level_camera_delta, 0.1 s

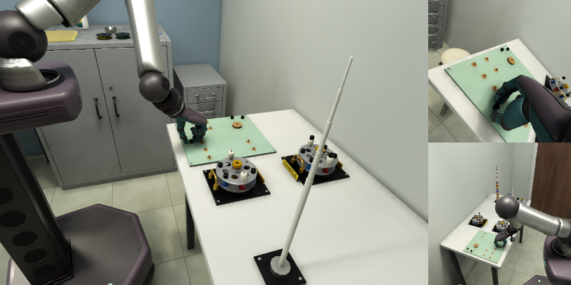R -57 471 694, 0 100 0, 83 0 56, 20, tips 15 29 124, 24 64 125, 6 65 125, -10 40 66, -21 39 59. Base. Camera 486, 2 57 82, 100 -4 0

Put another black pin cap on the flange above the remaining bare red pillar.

R500500500500500500491t500504500i500495500m500494500r500500500l500500500 B500500500
